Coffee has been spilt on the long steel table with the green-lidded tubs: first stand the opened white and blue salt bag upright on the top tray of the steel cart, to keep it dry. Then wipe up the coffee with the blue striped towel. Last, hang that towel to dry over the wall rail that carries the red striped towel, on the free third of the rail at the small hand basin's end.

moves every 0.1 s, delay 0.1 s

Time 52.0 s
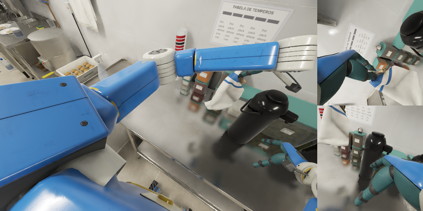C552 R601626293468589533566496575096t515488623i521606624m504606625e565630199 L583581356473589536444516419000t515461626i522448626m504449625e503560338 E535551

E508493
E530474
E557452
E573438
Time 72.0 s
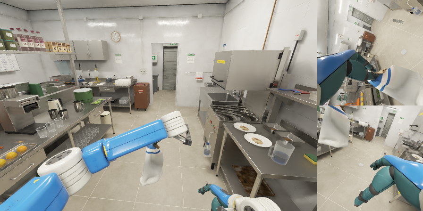C522 R546638335455589508510496599096t515488623i521606624m504606625e572641233 L496592376457589514501516401000t514461626i522449626m504449625e440571310 E500521

B575492487
B575493487
B576492486
B574492486
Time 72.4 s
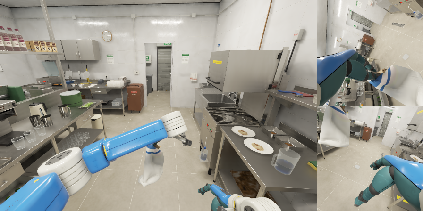C521 R546638335455589508510496599096t515488623i521606624m504606625e572641234 L496592376457589514501516401000t514461626i522449626m504449625e440571311 E500521

B574492487
B571493487
B570493487
B568493488
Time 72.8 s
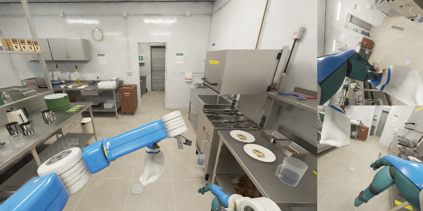C522 R546638335455589508510496599096t515488623i521606624m504606625e572641233 L496592375457589514501516401000t514461626i522449626m504449625e440571310 E500521

B567493488
B566493488
B562494489
B559494489
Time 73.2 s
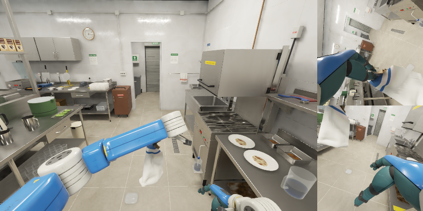C522 R546638335455589508510496599096t515488623i521606624m504606625e572641234 L496592375457589514501516401000t514461626i522449626m504449625e440571311 E500521

B557494489
B554495490
B551495491
B548495492
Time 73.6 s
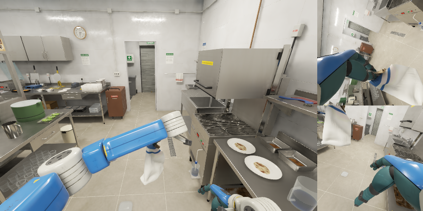C522 R546638335455589508510496599096t515488623i521606624m504606625e572641234 L496592375457589514501516401000t514461626i522449626m504449625e440571311 E500521

B544495492
B541496492
B538497493
B534497494
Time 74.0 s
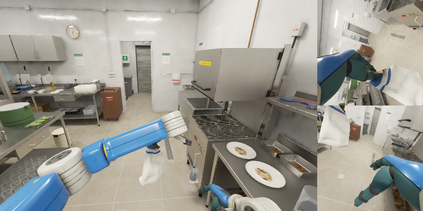C522 R546638335455589508510496599096t515488623i521606624m504606625e572641235 L496592375457589514501516401000t514461626i522449626m504449625e440571312 E500521

B530497495
B526497495
B522498496
B518498497
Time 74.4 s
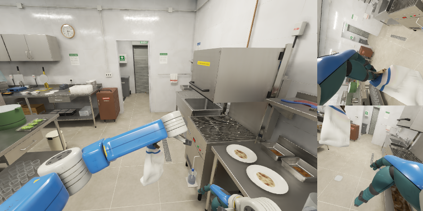C522 R546638335455589508510496599096t515488623i521606624m504606625e572641235 L496592375457589514501516401000t514461626i522449626m504449625e440571313 E500521

B514499498
B510499498
B506500499
hold
